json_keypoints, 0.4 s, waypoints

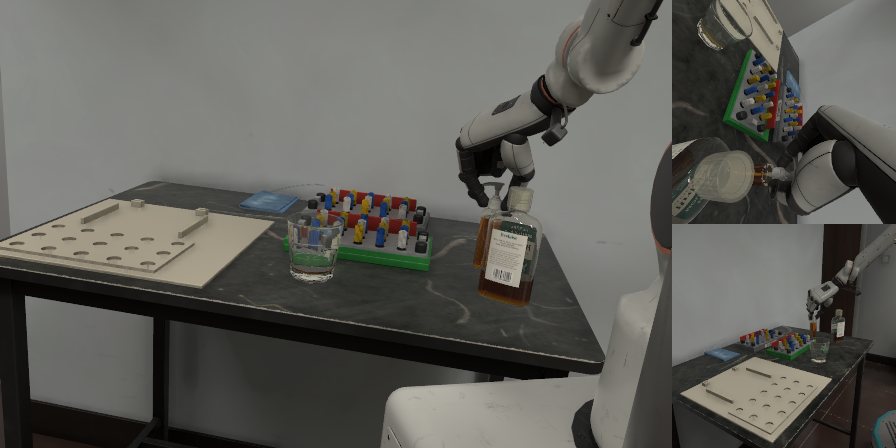R 659 -158 868, 33 -35 -88, 75 66 2, 8, tips 22 45 176, 22 85 178, 9 63 92, -14 59 82, -31 59 74. Base. Camera -210 344 1078, 93 -26 -27, -24 -97 9
{"arm": {"points": [620.2, -116.3, 973.6, 649.0, -167.5, 868.0, 669.8, -149.1, 868.5], "thumb": [21.9, 44.9, 176.5], "index": [22.3, 84.8, 178.2], "middle": [9.3, 63.0, 91.8], "ring": [-14.5, 59.5, 81.5], "little": [-30.8, 58.5, 74.0]}, "base": [0.0, 0.0, 0.000]}

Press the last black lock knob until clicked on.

{"arm": {"points": [620.0, -116.3, 971.8, 651.7, -164.9, 866.2, 666.7, -151.6, 866.5], "thumb": [22.5, 51.8, 174.7], "index": [23.1, 78.0, 176.3], "middle": [9.2, 62.9, 91.6], "ring": [-14.7, 59.1, 81.7], "little": [-30.3, 58.5, 73.9]}, "base": [0.0, 0.1, 0.000]}
